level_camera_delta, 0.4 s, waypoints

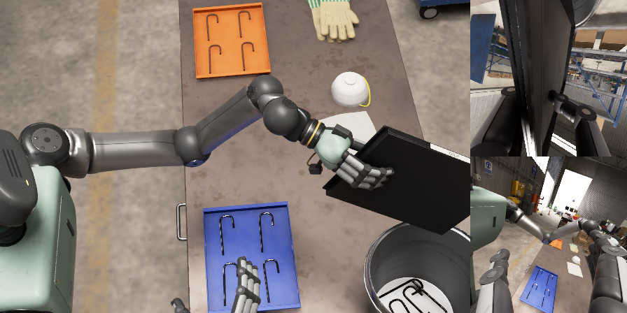R -99 1162 507, -27 7 96, 87 -41 27, 126, tips 0 -75 145, 23 74 147, 0 74 147, -23 74 147. L 236 1222 779, 86 30 -41, 37 17 91, 0, tips 0 6 143, 23 -8 147, 0 -8 147, -23 -8 147. Camera 1738, -4 83 56, 100 5 0

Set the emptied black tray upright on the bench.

R500500501500500500500 L407513576539503464500t500475485i500520490m500519490r500523487
